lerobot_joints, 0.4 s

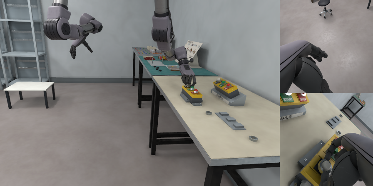R joints 19 -1 48 -24 -96 143, 393 -347 863, 0 0 -100, -75 -66 0, 14, tips 15 26 108, 23 65 110, 5 45 62, -12 43 56, -28 40 51. L joints -27 -4 126 -30 -96 123, 251 345 1023, 40 -8 -92, 49 -82 28, 96, tips 15 12 123, 26 -105 124, 5 -106 125, -16 -106 122, -40 -102 103. Torso joints 679. Base. Camera -776 -497 1211, 87 36 -34, 39 -92 4
{"right_j1.pos": 18.8, "right_j2.pos": -1.3, "right_j3.pos": 48.0, "right_j4.pos": -24.2, "right_j5.pos": -96.3, "right_j6.pos": 143.2, "right_grip.pos": 14, "right_thumb_x.pos": 14.6, "right_thumb_y.pos": 26.4, "right_thumb_z.pos": 108.2, "right_index_x.pos": 22.5, "right_index_y.pos": 65.0, "right_index_z.pos": 109.6, "right_middle_x.pos": 5.0, "right_middle_y.pos": 44.8, "right_middle_z.pos": 62.5, "right_ring_x.pos": -11.8, "right_ring_y.pos": 42.8, "right_ring_z.pos": 55.6, "right_little_x.pos": -27.7, "right_little_y.pos": 39.8, "right_little_z.pos": 50.8, "left_j1.pos": -27.1, "left_j2.pos": -4.2, "left_j3.pos": 126.1, "left_j4.pos": -29.6, "left_j5.pos": -95.8, "left_j6.pos": 122.9, "left_grip.pos": 100, "left_thumb_x.pos": 15.0, "left_thumb_y.pos": 12.0, "left_thumb_z.pos": 123.1, "left_index_x.pos": 25.9, "left_index_y.pos": -105.4, "left_index_z.pos": 124.4, "left_middle_x.pos": 5.0, "left_middle_y.pos": -106.2, "left_middle_z.pos": 125.3, "left_ring_x.pos": -16.1, "left_ring_y.pos": -106.4, "left_ring_z.pos": 121.7, "left_little_x.pos": -39.7, "left_little_y.pos": -102.0, "left_little_z.pos": 103.2, "t1.pos": 679.1, "forward.pos": 0.0, "left.pos": 0.0, "turn_left.pos": 0.0}

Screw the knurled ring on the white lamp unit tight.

{"right_j1.pos": 6.8, "right_j2.pos": -3.0, "right_j3.pos": 62.2, "right_j4.pos": -38.5, "right_j5.pos": -82.0, "right_j6.pos": 114.9, "right_grip.pos": 16, "right_thumb_x.pos": 14.6, "right_thumb_y.pos": 25.4, "right_thumb_z.pos": 108.2, "right_index_x.pos": 22.5, "right_index_y.pos": 66.1, "right_index_z.pos": 109.7, "right_middle_x.pos": 5.0, "right_middle_y.pos": 44.9, "right_middle_z.pos": 62.4, "right_ring_x.pos": -11.6, "right_ring_y.pos": 42.9, "right_ring_z.pos": 55.6, "right_little_x.pos": -27.5, "right_little_y.pos": 39.8, "right_little_z.pos": 50.7, "left_j1.pos": -27.1, "left_j2.pos": -4.2, "left_j3.pos": 126.1, "left_j4.pos": -29.6, "left_j5.pos": -95.8, "left_j6.pos": 122.8, "left_grip.pos": 100, "left_thumb_x.pos": 15.0, "left_thumb_y.pos": 11.9, "left_thumb_z.pos": 123.1, "left_index_x.pos": 25.9, "left_index_y.pos": -105.4, "left_index_z.pos": 124.4, "left_middle_x.pos": 5.0, "left_middle_y.pos": -106.2, "left_middle_z.pos": 125.3, "left_ring_x.pos": -16.1, "left_ring_y.pos": -106.4, "left_ring_z.pos": 121.6, "left_little_x.pos": -39.7, "left_little_y.pos": -102.0, "left_little_z.pos": 103.2, "t1.pos": 679.0, "forward.pos": -0.1, "left.pos": -0.3, "turn_left.pos": 0.0}
